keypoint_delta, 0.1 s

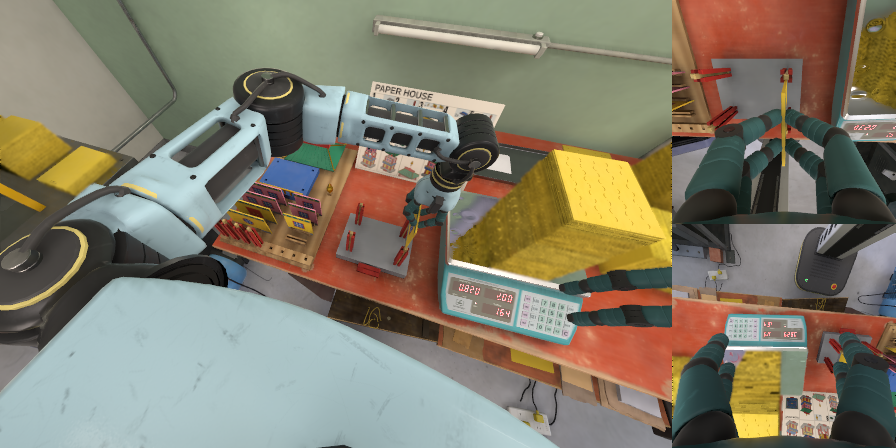R 359 286 39, 0 100 0, -98 0 22, 112, tips 19 -66 131, 19 66 131, -19 66 131, -19 -66 131. L 199 462 285, -4 100 2, 94 5 -33, 0, tips 19 6 130, 19 -7 130, -19 -7 131, -19 7 130. Base. Head 25 60. Camera 1481, 0 87 50, 100 0 0

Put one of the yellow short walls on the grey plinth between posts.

R500500500500500500500500500t500500500i500500500m500500500r500500500 L499508500t500483491i500529480m500529481r500472482 B500500500
